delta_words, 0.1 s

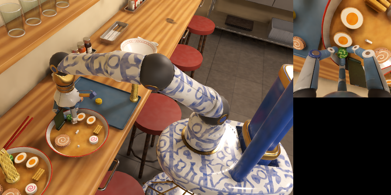R -211 758 655, 1 100 0, -43 1 -90, 27, tips 0 -21 146, 19 11 146, -19 11 146. Base. Camera 1721, 8 69 72, 99 -11 0

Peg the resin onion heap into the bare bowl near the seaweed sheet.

R right 0 open 3t500498500i502501500m499501500 B500500500
